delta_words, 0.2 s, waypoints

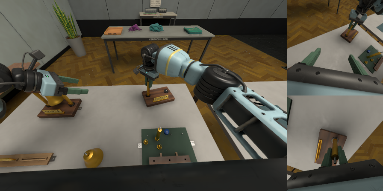R 32 412 469, 0 100 0, -72 0 70, 19. L -279 281 312, 53 65 55, 73 -1 -69, 90. Base. Camera 1367, 0 74 67, 100 0 0

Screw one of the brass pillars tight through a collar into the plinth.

R right 1 cw 27 close 4 L away 1 cw 1 B500500500
